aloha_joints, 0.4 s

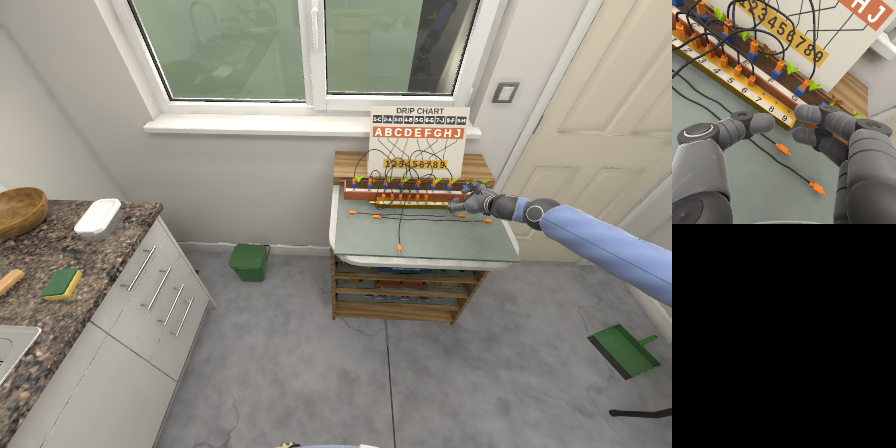R joints 43 58 -61 87 -16 -19 142, 982 -466 968, 81 16 -56, 40 -85 33, 21, tips 0 -22 158, 15 21 160, -15 21 160. Torso joints 897. Base. Camera 136 -8 1712, 68 2 -73, 2 -100 -1
[0.757, 1.007, -1.064, 1.513, -0.276, -0.338, 2.474, 0.14, 0.000, -0.022, 0.158, 0.015, 0.021, 0.160, -0.015, 0.021, 0.160, 0.897, 0.000, 0.000, 0.000]

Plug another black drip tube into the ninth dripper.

[1.015, 0.966, -1.141, 1.275, -0.849, -0.144, 2.227, 0.14, 0.000, -0.022, 0.158, 0.015, 0.022, 0.160, -0.015, 0.022, 0.160, 0.898, 0.000, 0.000, -0.001]
